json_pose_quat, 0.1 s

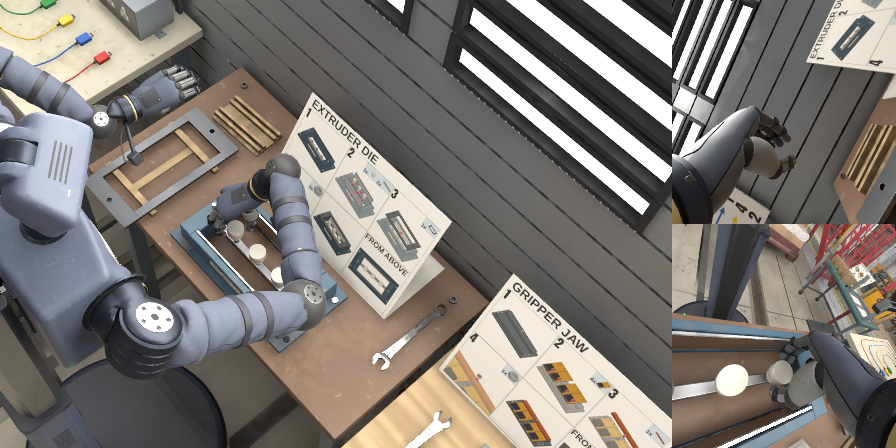R 424 38 924, 0 0 -100, -84 55 0, 42, tips 15 18 124, 24 75 126, 6 75 125, -10 41 64, -22 39 59. L 516 318 1053, 79 21 -58, -60 43 -67, 20, tips 15 -29 124, 21 -64 125, 4 -64 125, -12 -65 121, -28 -66 109. Base. Camera -118 -780 2677, 36 34 -87, 76 -65 6
{"right": {"position": [0.424, 0.038, 0.924], "rotation": [0.002, -0.475, 0.880, 0.000], "gripper": 0.042, "thumb": [0.015, 0.018, 0.124], "index": [0.024, 0.075, 0.126], "middle": [0.006, 0.075, 0.125], "ring": [-0.010, 0.041, 0.064], "little": [-0.022, 0.039, 0.059]}, "left": {"position": [0.516, 0.318, 1.053], "rotation": [0.434, -0.508, 0.727, -0.156], "gripper": 0.020, "thumb": [0.015, -0.029, 0.124], "index": [0.021, -0.064, 0.125], "middle": [0.004, -0.064, 0.125], "ring": [-0.012, -0.065, 0.121], "little": [-0.028, -0.066, 0.109]}, "base": [0.000, 0.000, 0.000]}

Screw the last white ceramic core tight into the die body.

{"right": {"position": [0.424, 0.039, 0.924], "rotation": [0.001, -0.586, 0.810, 0.000], "gripper": 0.033, "thumb": [0.015, 0.023, 0.124], "index": [0.024, 0.070, 0.125], "middle": [0.006, 0.071, 0.125], "ring": [-0.010, 0.040, 0.065], "little": [-0.022, 0.039, 0.060]}, "left": {"rotation": [0.433, -0.508, 0.727, -0.157]}}
